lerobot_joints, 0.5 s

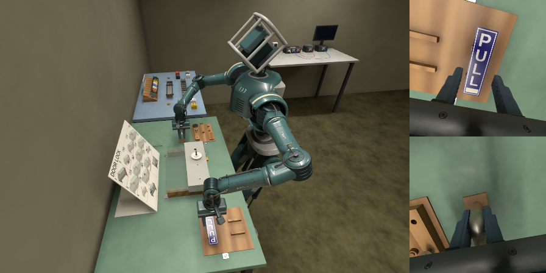R joints 68 40 -89 101 -109 80 -27, 436 -158 31, 1 1 -100, 100 0 1, 19. L joints 90 91 -111 100 86 -69 -79, 345 506 68, 0 -1 -100, 100 1 0, 47. Torso joints 435. Base. Camera 430 1019 887, -10 -80 -59, -99 13 -1
{"right_j1.pos": 68.2, "right_j2.pos": 39.9, "right_j3.pos": -89.4, "right_j4.pos": 101.0, "right_j5.pos": -109.2, "right_j6.pos": 79.6, "right_j7.pos": -27.3, "right_grip.pos": 17, "left_j1.pos": 90.0, "left_j2.pos": 90.7, "left_j3.pos": -110.9, "left_j4.pos": 100.5, "left_j5.pos": 86.3, "left_j6.pos": -69.2, "left_j7.pos": -79.2, "left_grip.pos": 43, "t1.pos": 434.5, "forward.pos": 0.0, "left.pos": 0.0, "turn_left.pos": 0.0}

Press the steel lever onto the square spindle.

{"right_j1.pos": 70.6, "right_j2.pos": 40.5, "right_j3.pos": -88.0, "right_j4.pos": 103.1, "right_j5.pos": -107.0, "right_j6.pos": 82.4, "right_j7.pos": -27.1, "right_grip.pos": 0, "left_j1.pos": 90.0, "left_j2.pos": 90.7, "left_j3.pos": -110.9, "left_j4.pos": 100.5, "left_j5.pos": 86.3, "left_j6.pos": -69.2, "left_j7.pos": -79.2, "left_grip.pos": 43, "t1.pos": 434.6, "forward.pos": 0.0, "left.pos": 0.0, "turn_left.pos": 0.0}
